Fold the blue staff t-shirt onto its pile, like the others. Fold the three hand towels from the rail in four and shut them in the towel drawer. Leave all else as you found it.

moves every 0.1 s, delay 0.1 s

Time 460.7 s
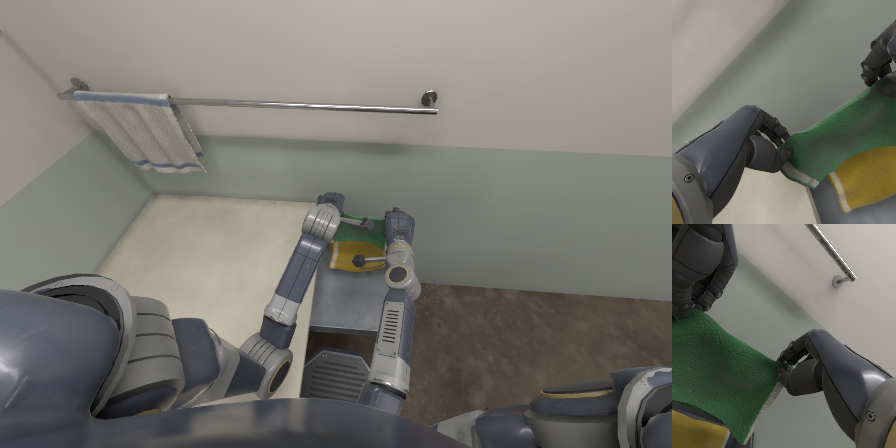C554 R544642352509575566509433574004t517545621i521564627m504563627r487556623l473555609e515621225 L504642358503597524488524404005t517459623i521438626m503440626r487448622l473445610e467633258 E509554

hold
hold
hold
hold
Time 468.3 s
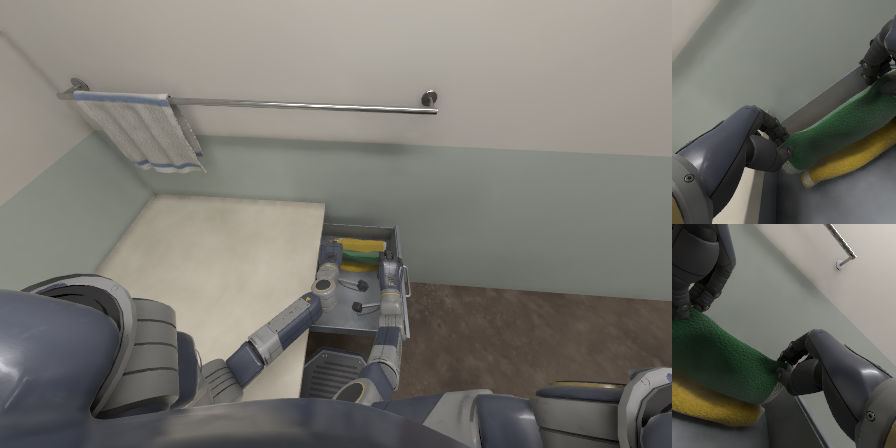C554 R544684340507563578505422562004t517545621i521564627m504563627r487556623l473555609e514621236 L504684345504590543492543410005t518458622i521438626m504439627r487448622l473446610e444634245 E509554

R500507489495500501500e493495500 L499507488495500500500
R499508487494500501500e490493503 L499509487495500500500
R499509488494501500500 L499509488494500501500t501476489
R499509489494500500500r500497499 L499509489494500501500m500511495
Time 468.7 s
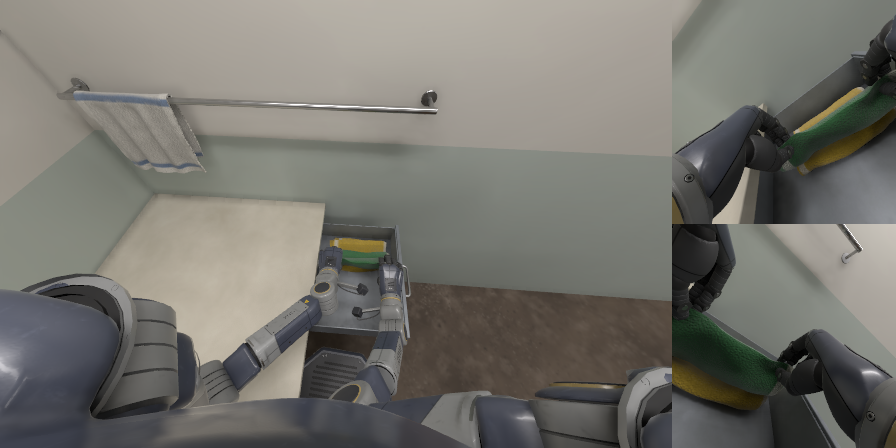C554 R544687335506569572506427568004t517545621i521564627m504563627r487556623l473555609e511618236 L504687340503593536492536407005t518459623i521438626m504440627r487448622l473446610e442633244 E509554

R500509490494500501500e496496501 L499510490494500501500
R500510490494500501500e494494506 L499511491494500501500
R500511491494500500500e495496504 L500511492494500501500
R500510492494500500500 L499510493495500500500
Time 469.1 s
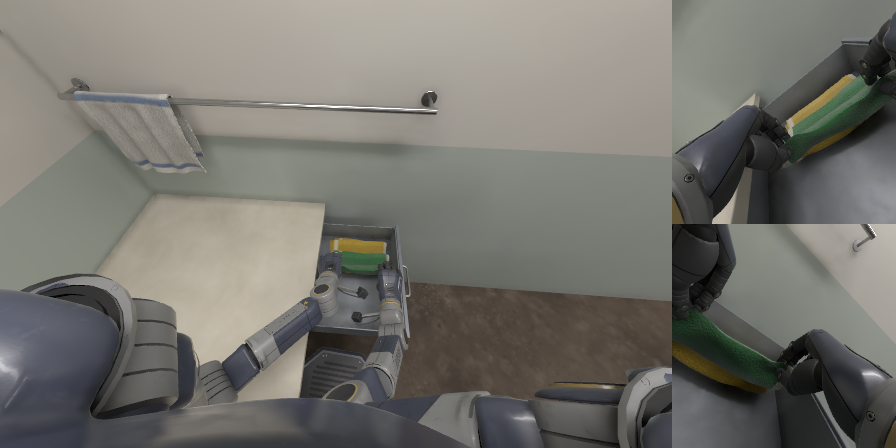C554 R544692331506575566506434575004t517544622i521563627m504563627r487556623l473555609e509617237 L503692336502596527491527404005t518459623i521439626m504440627r487448622l473446610e442633245 E509554

R500510493494501501500t502521490 L499510493495500500500t501475488m501511495
R500510493494501501500 L499511493494500501500
R500511494493500501500 L499512494494499501500
R500511495493500500500 L499512495494499501500
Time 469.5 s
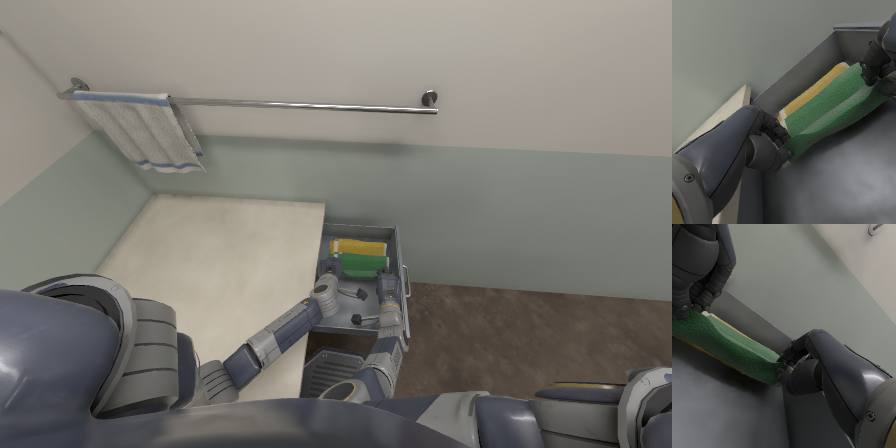C554 R543697328505581558508442581004t517544622i521563626m504563627r487556623l473555609e508616237 L503697332502598518491519402005t518459623i521439626m504440626r487448622l473446610e444634245 E509554

R501511495494500500500 L499512495493500501500i499520493
R500512495494500501500 L500512496494500500500
R501510496495500501500 L500510497495500500500r501501500
R501508497496500500500 L499508497496500501500m500511495l500501500
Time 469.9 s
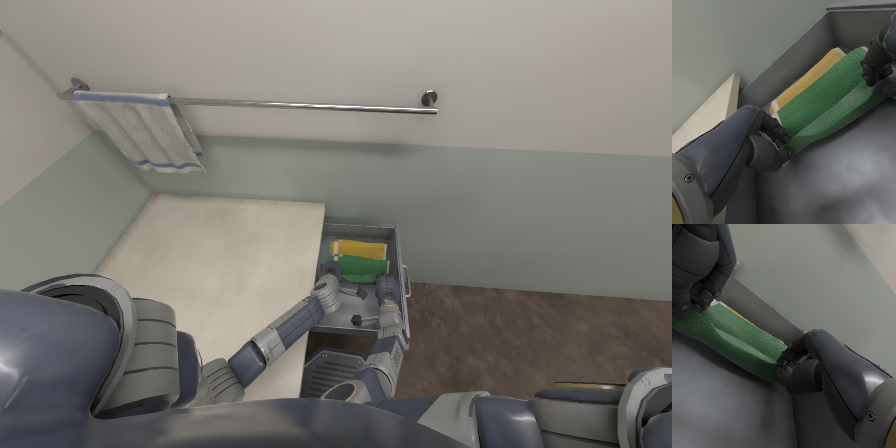C554 R543703326504586550508450586004t517543622i521562626m504562627r487556623l473555609e509617237 L503703330501600509491509401005t518460624i520440626m504441626r487448622l473446610e446634246 E509554

R500505498i499480493 L499505498497500501500t501473487i500520492
R500503499499500500500 L499503498r500501499
L500502499499500500500
Rm501488495
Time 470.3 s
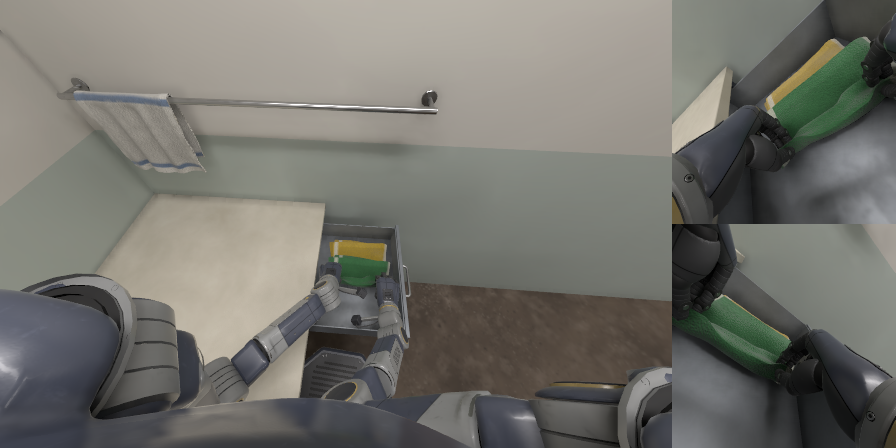C554 R543705325504588547507452588004t517543622i522562626m504562627r487556623l473555609e509617237 L503705330500600506491506401005t519461624i522441626m503441626r488448622l472447610e447634246 E509554

R501500499t501523489r501497499 Lr500501500
Rl500499500
Rt501520490i498482493m500489495
Rt500515494i498485495m500491496 Lt499479491i498515494m501509496r500499500l500499500
R500499499499500500500t500512495i499487495r500497499 L500499498t497494497i498506497m501503498r500495500l500495500
R500499498t499508497i500489496m500493497r500499499l499502501 Lt496504500i499501499m501500499r500493500l500493500
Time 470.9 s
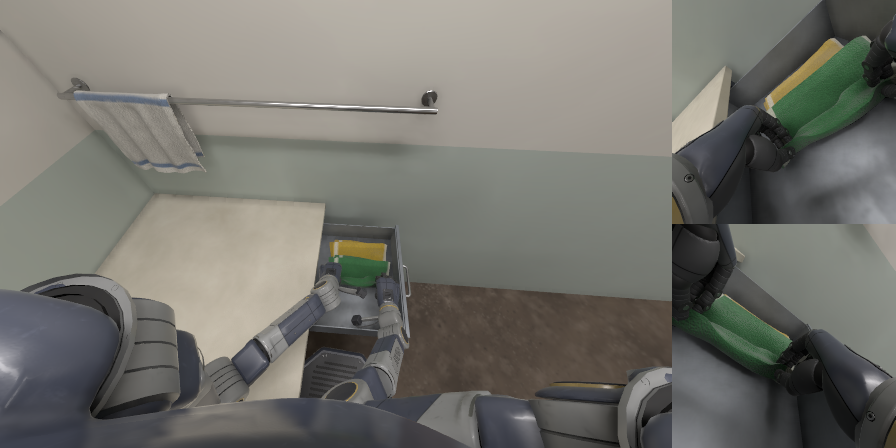C554 R543705325504588547507453588005t517542623i521562626m504562627r488556623l473554609e509617237 L503705330501600506491506401005t519461624i522441626m503441626r487448622l472447610e447634246 E509554

R501499498t498498500i500495498m500497498r500504499l499506501 L500499498t496505500i499499499m501498499r500492500l499492500
R500499498t498491501i499500499m500500498r500507499l500509500 L500499498t496505500i500497500m500497499r500494500l500494500
R500499498t498491501i499502500m500501499r500506499l500506500 L500499498t498505500i500496500m500497499r500495500l500494500
R500497498t498491501i500505500m500504500r500506499l500506500 L500498497t498505500i500495500m500497500r500496500l501495500
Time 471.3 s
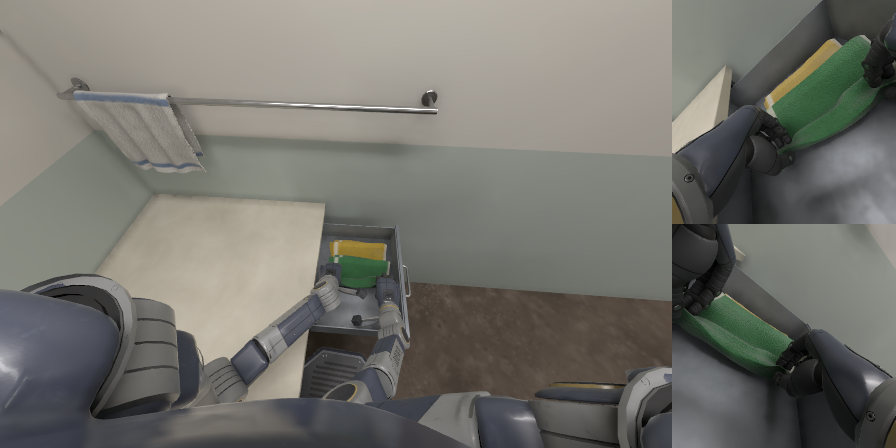C554 R543705325504588546507453588012t516534624i521560625m504561625r487561622l472562609e509617236 L502705329500600505491505401015t515469624i521439625m504438625r487439622l472438610e446634246 E509554

R499496498t499493500i500505500m500504500r500504500l500505500 L501496497t500505500i500495500m500496500r500496500l500495500
R499496497i500504500m500504500r500504500l500505500 L501495497t501502500i500497500r500497500
R500496497i500503500m500503500r500503500l500504500 L500495498t501502500i500497500m500496500r500496500l500496500
R500496498t500499500i500503500m500503500r500503500l500504500 L500496498
